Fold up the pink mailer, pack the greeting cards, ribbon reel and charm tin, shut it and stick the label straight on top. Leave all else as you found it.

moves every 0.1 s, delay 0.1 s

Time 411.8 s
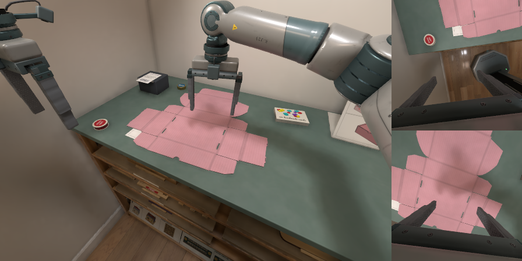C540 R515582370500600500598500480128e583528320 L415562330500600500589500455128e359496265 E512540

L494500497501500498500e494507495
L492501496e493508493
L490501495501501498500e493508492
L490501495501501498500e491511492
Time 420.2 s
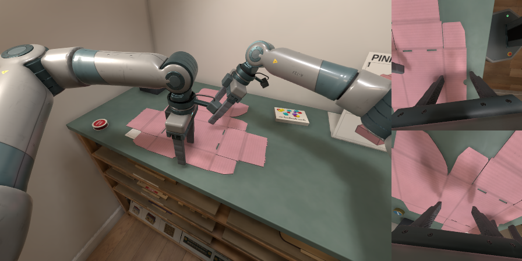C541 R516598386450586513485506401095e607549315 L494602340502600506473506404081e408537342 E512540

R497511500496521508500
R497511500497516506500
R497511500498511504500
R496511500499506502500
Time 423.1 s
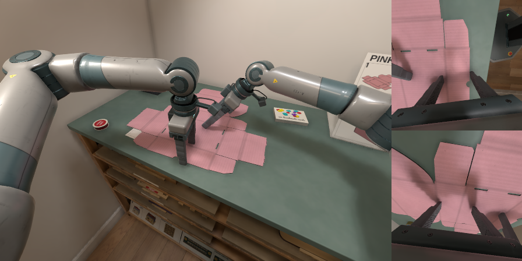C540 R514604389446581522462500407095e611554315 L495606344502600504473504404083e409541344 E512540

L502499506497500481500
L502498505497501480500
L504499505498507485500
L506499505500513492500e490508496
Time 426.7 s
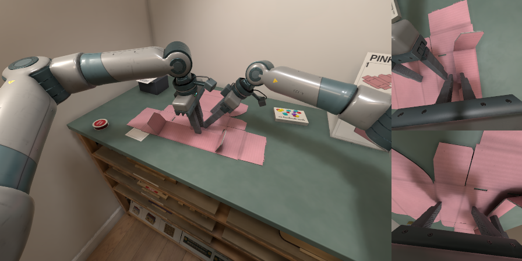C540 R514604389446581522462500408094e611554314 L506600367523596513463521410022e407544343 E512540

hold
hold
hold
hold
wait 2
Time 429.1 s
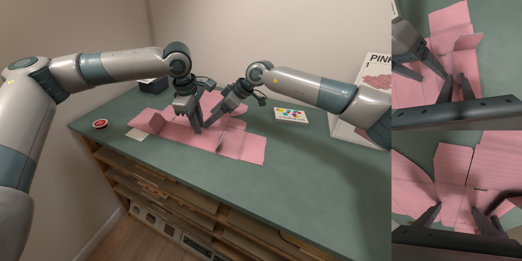C540 R514604389446581522462500408094e611554314 L505599366523596513463521410022e406543343 E512540

L490473475501499504500
L487474469502499506500
L484476467503499506497
L479472474502499506500
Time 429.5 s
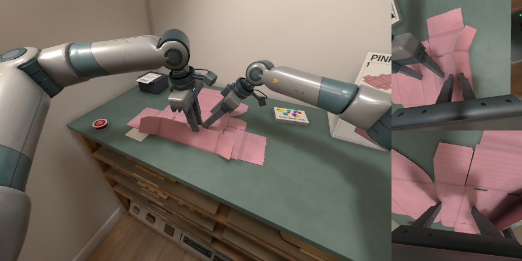C540 R514604389446581522462500408094e611554314 L502590357519597515463521410022e405536341 E512540

L473467484500499505500
L461473491498499504500e474485485
L451483493498500503500e462493480
L444492493498500503500e456500477
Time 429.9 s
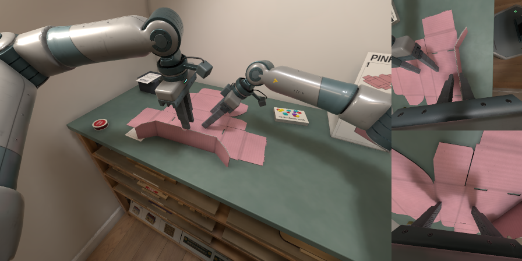C540 R514604389446581522462500408094e610554314 L492581352514598516463520409020e397530336 E512540

L442496492498500503500e455505475
L442498492498500503500e455507473
L442500492498500504500
L442505492498499504500
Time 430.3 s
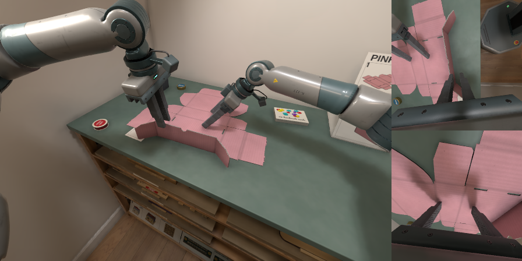C540 R514604389446581522462500408094e611554314 L472579349511598514462517409020e381532326 E512540

L446511494498499504500
L460526497498499503500
L476539500498500503500
L490543502498500503500
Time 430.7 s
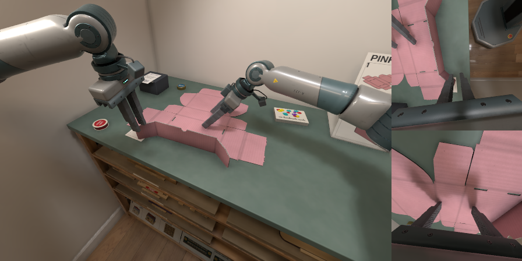C540 R514604389446581522462500408094e611554314 L456585348507599512462514408020e370538319 E512540

L497538502
L501528502499500502500
L501521502e502506503
L501514502
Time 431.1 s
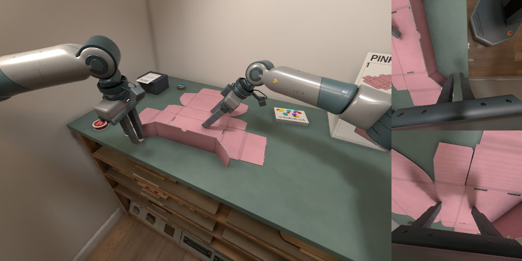C540 R514604389446581522462500408094e611554314 L454597348504599510462511408020e370543320 E512540

L501511501
hold
L500503500
hold
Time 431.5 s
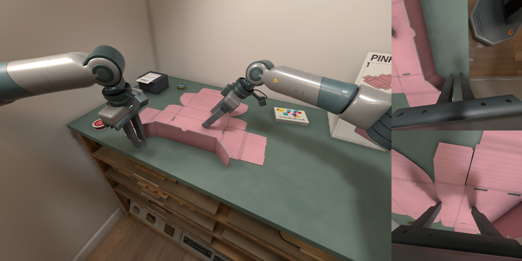C540 R514604389446581522462500408094e611554314 L454601349504599510462511408020e370544320 E512540

hold
L491500516
L483499531
L484499540
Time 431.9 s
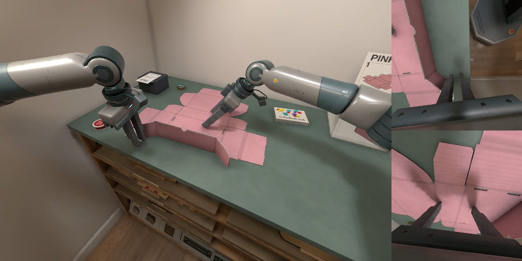C540 R514604389446581522462500408094e611554314 L452601353504599510462511408020e369544319 E512540

L491499540500500500506
L501499535
L507499528500500501525
L511497518498500502500
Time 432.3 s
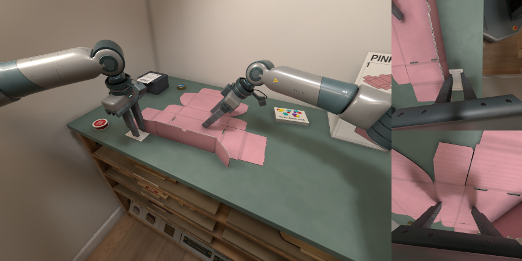C540 R514604389446581522462500408094e611554314 L450601365504599509462510408051e372545322 E512540

L514494509496500503511
L518491503494500503500
L521490500493500503500e528490520
L523490500e527489518
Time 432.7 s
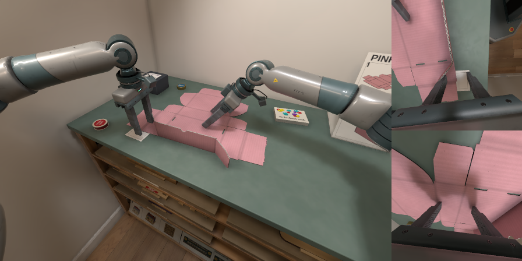C540 R514604389446581522462500408094e611554314 L456598368501600503462503408062e380543328 E512540

L524491500498500501496
L524492500
L523493499500500500497
L521495498
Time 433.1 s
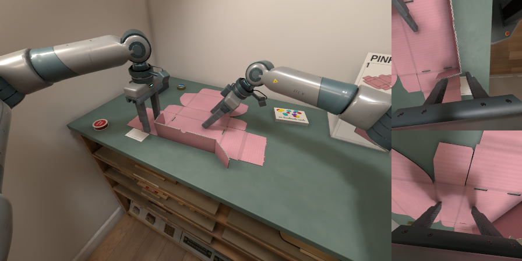C540 R514604389446581522462500408094e611554314 L464596368500600501462500408054e387540333 E512540

L521496495
L527498489
L532499483500500500488
L527501483
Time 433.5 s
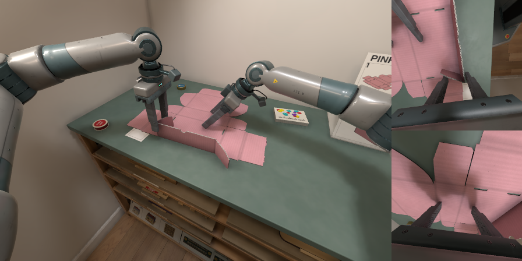C540 R514604389446581522462500408094e611554314 L472595365499600501462500408042e394539336 E512540

L516501487500500500483
L506502491
L501501494
hold
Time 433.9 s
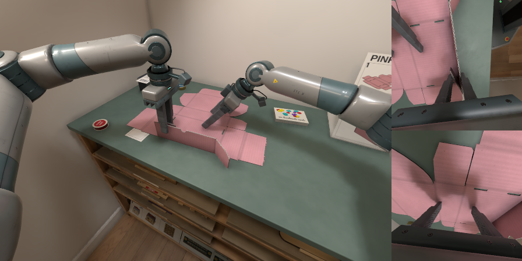C540 R514604389446581522462500408094e611554314 L476596361499600501462501408026e396539337 E512540

hold
hold
L499500500500500500490
L499500500500500500490
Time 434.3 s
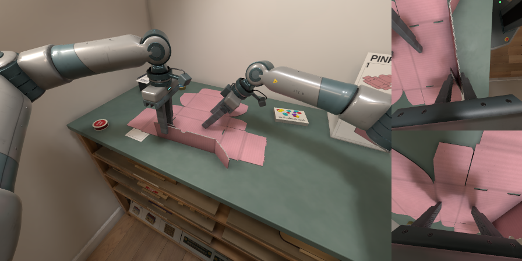C540 R514604389446581522462500408094e611554314 L476596361499600501462500408016e396539337 E512540

L500500500500500500497
hold
hold
L500500500500500500497
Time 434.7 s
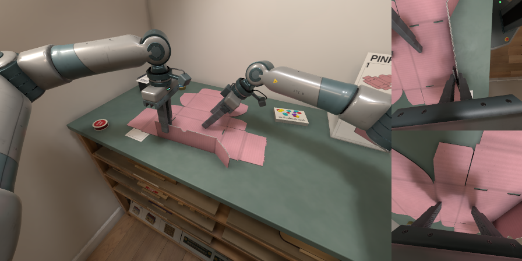C540 R514604389446581522462500408094e611554314 L476596361499600501462501408013e396539337 E512540

hold
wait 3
L500500502500501500519
L500498507e501497500
L499496513500500500540
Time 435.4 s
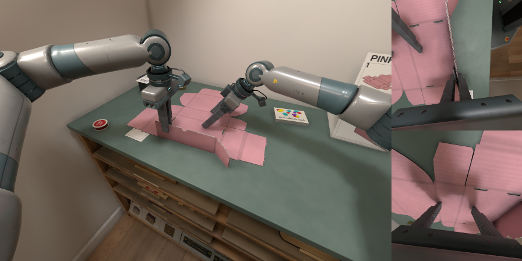C540 R514604389446581522462500408094e611554314 L476596361499600501461500408011e396539337 E512540

L499492518500500500540
L498482518500498500540
L498469513500494499531
L496463511500489499500
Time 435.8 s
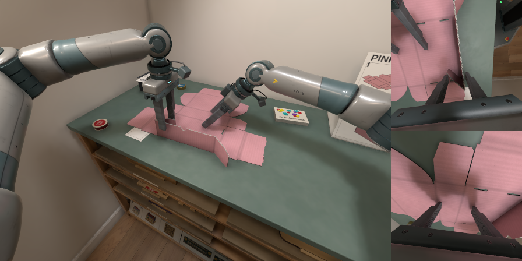C540 R514604389446581523461500408094e611554314 L476590367500600500464500407055e397536337 E512540

L493466513500483500500
L490474518499479500500
L487483522499477500500
L484490526499476500500e501493499
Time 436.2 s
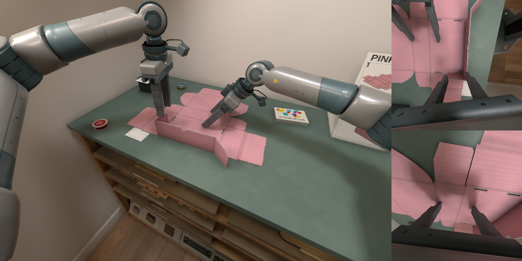C540 R514604389446581523461500408094e611554314 L473580372500600499485499401055e398532337 E512540

L483494527499476500500
L483497528499477500500
L485499529500477500500
L488502530500477500525
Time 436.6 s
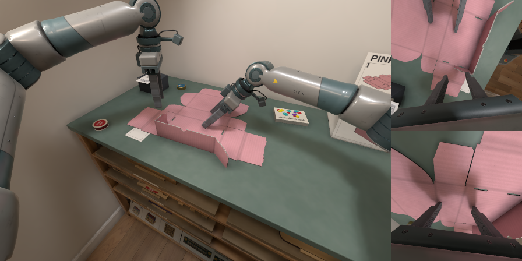C540 R514604389446581523461500408094e611554314 L467579382501600498513498401055e398531336 E512540

L492504531500476500500
L497508531499476500500
L503511530499477500500
L508513528500477500500
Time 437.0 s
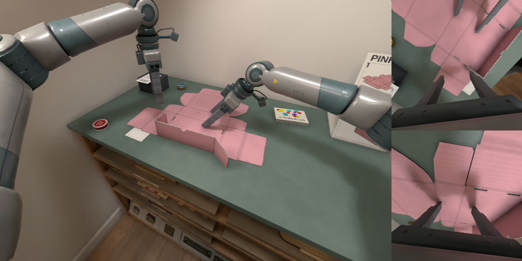C540 R514604389446581523461500408094e611554314 L465581393502600497541496409080e403532339 E512540

L511514527500477500500e524503510
L512516526500476500500
L513517525500476500500
L512519523500477500500
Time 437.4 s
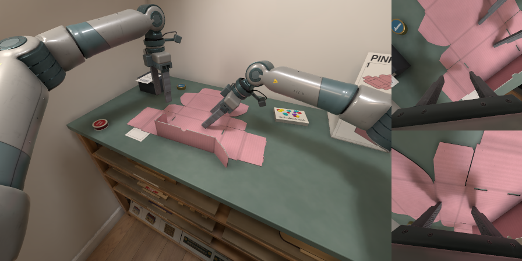C540 R514604389446581523461500408094e611554314 L469587402503600496565495424080e410533342 E512540

L512521522500477500500
L510524518500478500500
L508527514500479500500
L505525509500484500500
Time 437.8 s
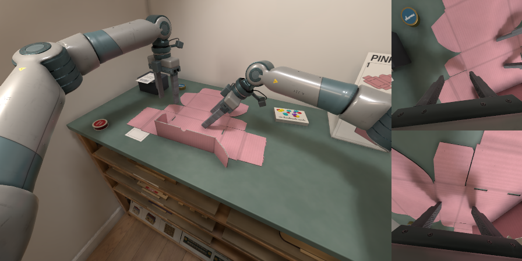C540 R514604389446581523461500408094e611554314 L473595408504600496582495444080e417537345 E512540

L503522505
L501517503
L500514501
L500510500
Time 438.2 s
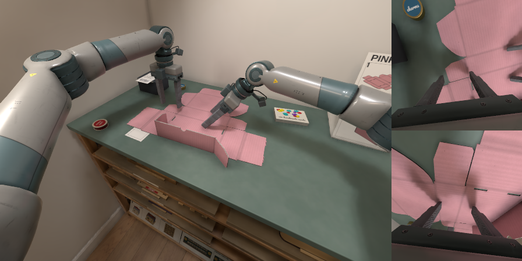C540 R514604389446581523461500408094e611554314 L473601410504600497587495450080e418541346 E512540

hold
hold
hold
L502503500500500499500
L503506500e504501501
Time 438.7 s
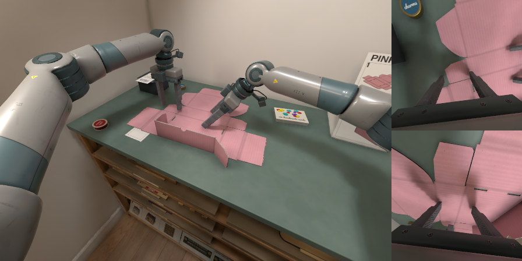C540 R514604389446581523461500408094e611554314 L474603410504600497587495450080e417542346 E512540

L504509500
L504509500
L505507500
L506503499
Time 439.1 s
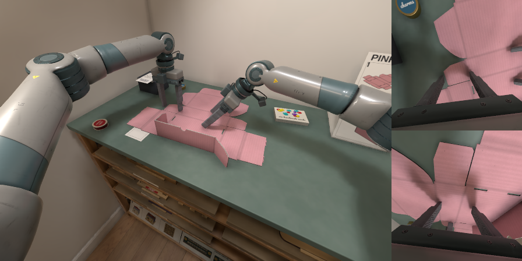C540 R514604389446581523461500408094e611554314 L475605410505600497586494450080e418542346 E512540

L507502497
L507501497501500498500
L506501497506500495500
L506500497511500492500
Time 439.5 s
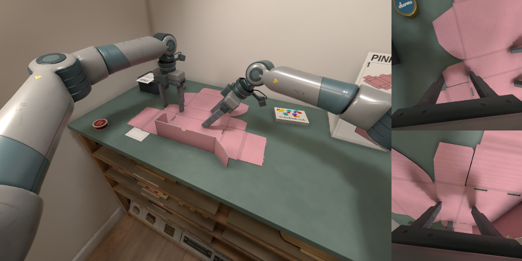C540 R514604389446581523461500408094e611554314 L476606410505600498587495451081e417542346 E512540

L506499497515500490500
L506499498515499489500
L507499499511494491500
L508499501505487494500
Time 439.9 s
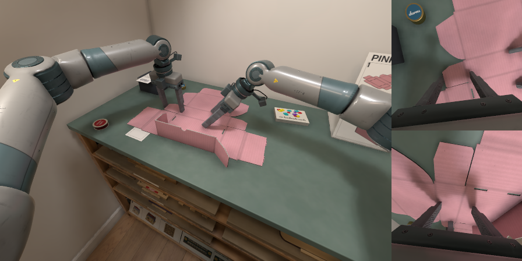C540 R514604389447581523461500408094e611554314 L476605410514598516587496452081e404544341 E512540

L508500502501483497500
L507500503498482498500e509497503
L506496501494489497500
L506491498489498495500
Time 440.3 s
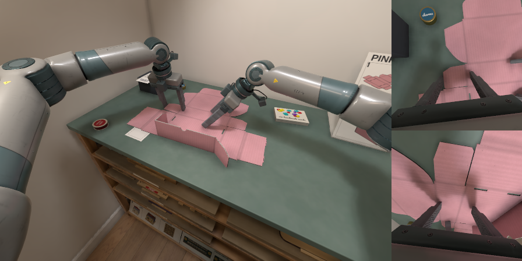C540 R514604388446581523461500408094e611554314 L477605412512597521595495469082e405543342 E512540

L506485495485505493500
L507481494483509492500
L509479494483510493500
L510479493484509495500
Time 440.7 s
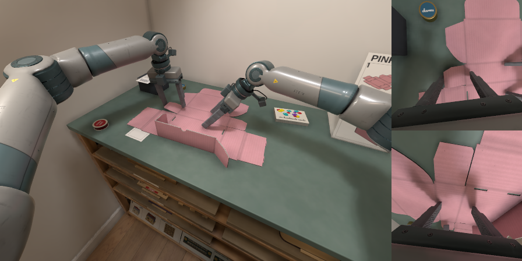C540 R514604388446581523461500408094e611554314 L478601411519598504593484466081e411543344 E512540

L514479493489507496500
L516480492
L517481492
L515483493500500499490
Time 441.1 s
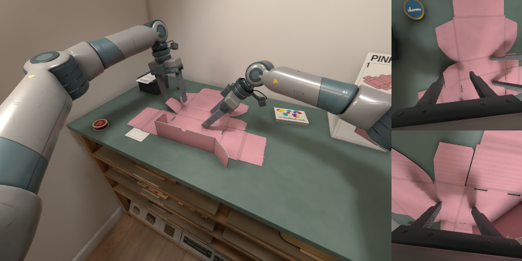C540 R514604388446581523461500408094e611554314 L481594409522597491589476462080e419540346 E512540

L515487493500500501500
L515491493501500501486
L516495493503499501500
L517499492506499500484e496496498
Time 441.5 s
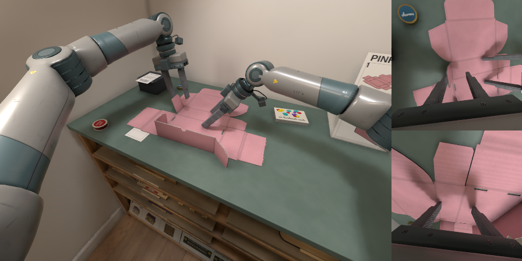C540 R514604388446581523461500408094e611554314 L486589407521597491590477462056e420538346 E512540

L519504491508498499500
L520508490508498497490
L520513490508498496500
L519517491507498496492
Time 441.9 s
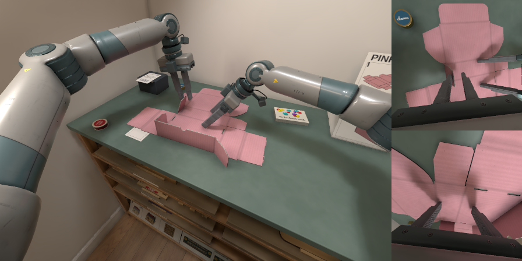C540 R514604389446581523461500408094e611554314 L493590404523597501590479462030e416538345 E512540

L517520492506499497500
L515521494
L511524495502500499500
L508526496
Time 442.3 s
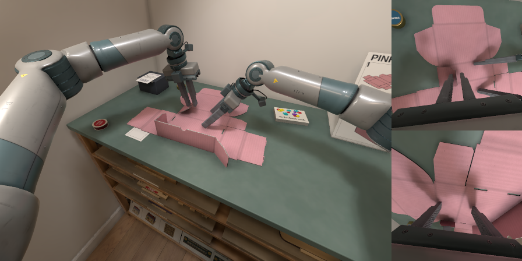C540 R514604389446581523461500408094e611554314 L499597402525596507590479462022e414542345 E512540

L504519498
L502511498
hold
L500501500e503498501
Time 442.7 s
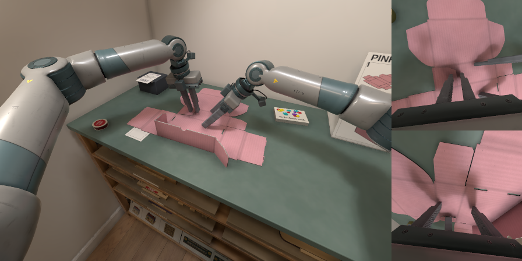C540 R514604389446581523461500408094e611554314 L500602401526596508590479462022e414544345 E512540

L496489501
L491476503
L483467507498500500500
L476467510496501501500
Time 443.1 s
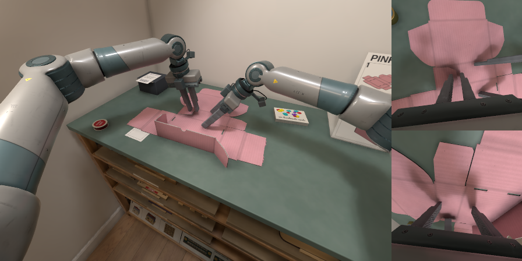C540 R514604389446581523461500408094e611554314 L498598401526596508590479462022e413541345 E512540

L470472513494501502500
R499510496 L469476513494502502500
R500494491499499497500 L479477508497507501500
R502476483499499496460 L491475502501512499500
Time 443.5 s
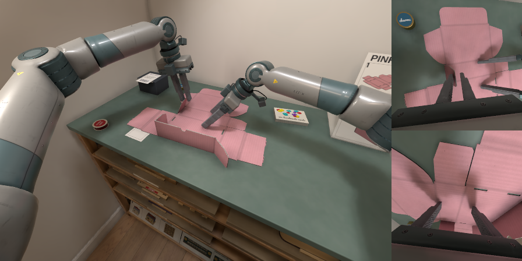C540 R514604388446581523461500408094e611554313 L489589406524597501590478461022e414538344 E512540

R505461473498499493460 L503477494504516496500e499492498
R509451465498500490460 L510481490506519494500
R511453460497501487466 L513488487506520494500
R511457459497501486500 L515494487506521494540
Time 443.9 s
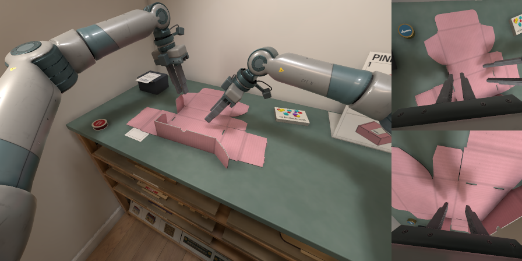C541 R516592379454586521461501408027e613540311 L489582404529596500579476444022e412535343 E512540

R510461457496501486500 L515498487506521494540
R507466453496501486500 L516500487506521493540
R502475447496501486500e490459493 L516501487506521493533
R498484443496501485500e487462494 L516502486506521493500
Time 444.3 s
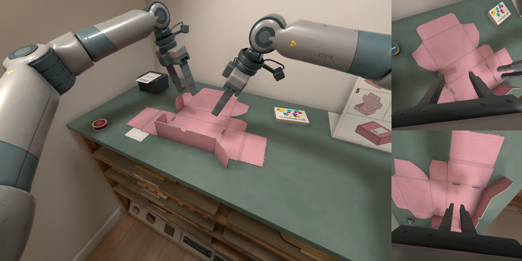C541 R519579364469593518460504408020e612525307 L495581400536593499561476424095e411539343 E512540

R496492441496501485500e484466496 L515504487506521493500
R494496440496501486500e481470497 L515507488506521493500
R493498440496501486500 L515509490506521493500
R493500440495501486500 L514512490506521494500
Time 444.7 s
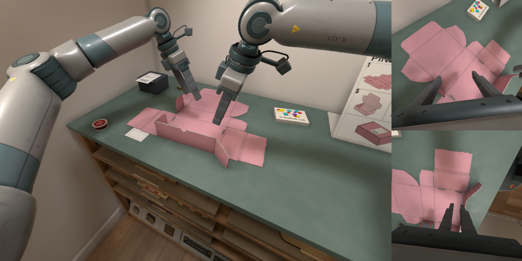C541 R517577345485598515460508409020e606513306 L500583396543590496538478410095e410543343 E512540

R493506442495501486500 L512513491506521494500
R494515447496501487500 L511515492506521494500e503516502
R496531462497500490500 L511515493506521493500
R500544478 L511516493506521493500
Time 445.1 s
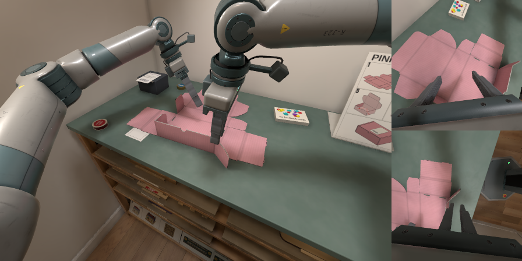C541 R515580326501599511460511409020e597507307 L504588394547588491513483402095e411549344 E512540

R502547491 L511517494506521493500
R502542498 L511517494506521494500
R502531500e498519508 L509516494506521494500
R501522500500500500500e499512505 L508516494506520494500
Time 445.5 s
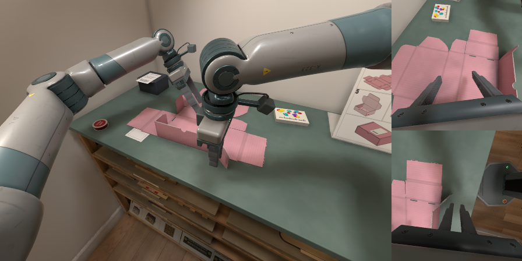C541 R515595323504599510461511409020e596515311 L507594392551585484486490401095e413555345 E512540

R501515500 L507518494506520494500
R501510500 L507519495505518494500
R501506500 L506519496504512496500
L504519497502506498500
